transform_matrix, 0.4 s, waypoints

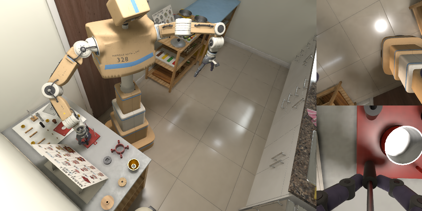R 287 -460 68, 0 0 -100, -42 91 0, 12, tips 0 -14 146, 0 14 146. L 385 414 503, 0 0 -100, 0 -100 0, 126, tips 0 75 146, 0 -74 147. Base. Camera 982 -400 1305, -48 37 -79, 50 86 10
right matrix: -0.906 -0.423 -0.001 0.287 -0.423 0.906 0.001 -0.460 0.001 0.002 -1.000 0.068; gripper: 0.012; thumb: 0.000 -0.014 0.146; index: 0.000 0.014 0.146
left matrix: 1.000 0.000 -0.002 0.385 0.000 -1.000 0.001 0.414 -0.002 -0.001 -1.000 0.503; gripper: 0.126; thumb: 0.000 0.075 0.146; index: 0.000 -0.074 0.147
base: 0.000 0.000 0.000

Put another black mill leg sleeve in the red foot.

right matrix: -0.906 -0.423 0.005 0.286 -0.423 0.906 0.003 -0.461 -0.006 0.001 -1.000 0.068; gripper: 0.011; thumb: 0.000 -0.014 0.147; index: 0.000 0.015 0.148
left matrix: 1.000 0.000 -0.001 0.385 0.000 -1.000 0.000 0.414 -0.001 0.000 -1.000 0.503
base: 0.001 0.000 0.000
